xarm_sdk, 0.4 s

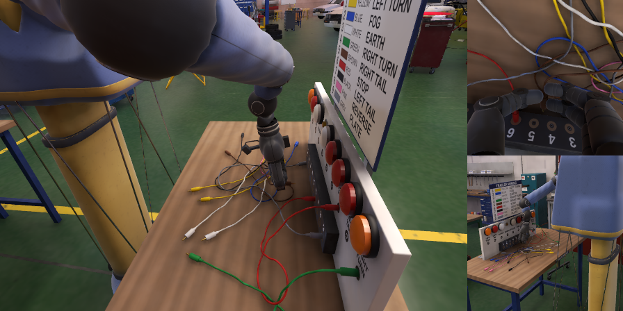R 644 -184 54, 21 -3 -98, -9 99 -5, 3, tips 0 -15 160, 15 7 159, -15 12 161. Base. Camera 624 -798 538, -16 83 -53, 99 16 -6
arm.set_servo_cartesian([643.8, -184.2, 54.2, -176.9, 11.9, -174.1])
arm.set_gripper_position(14)
arm.move_thumb(0.0, -15.0, 159.5)
arm.move_index(15.2, 7.5, 159.1)
arm.move_middle(-15.2, 12.5, 161.1)
base.move(0.0, 0.0, 0.0)

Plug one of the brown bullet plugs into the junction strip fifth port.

arm.set_servo_cartesian([675.8, -196.8, 44.2, -176.3, 12.1, -177.4])
arm.set_gripper_position(0)
arm.move_thumb(0.0, -8.0, 155.6)
arm.move_index(15.2, 5.4, 158.1)
arm.move_middle(-15.2, 5.5, 158.1)
base.move(0.0, 0.1, 0.0)
